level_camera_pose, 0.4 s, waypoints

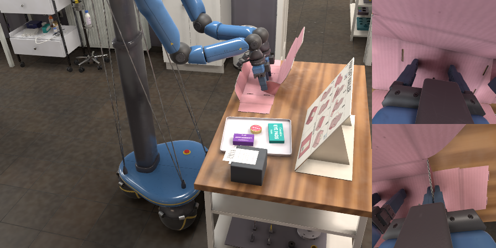R 289 943 1663, 24 97 -6, -25 0 -97, 7. L 326 974 1801, 17 98 -5, -26 0 -96, 78. Base. Camera 990, -4 56 83, 100 8 0
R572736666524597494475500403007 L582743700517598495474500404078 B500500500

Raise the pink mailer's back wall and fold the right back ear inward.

R569743667522597494475500403005 L582746701515599496475500403078 B500500501
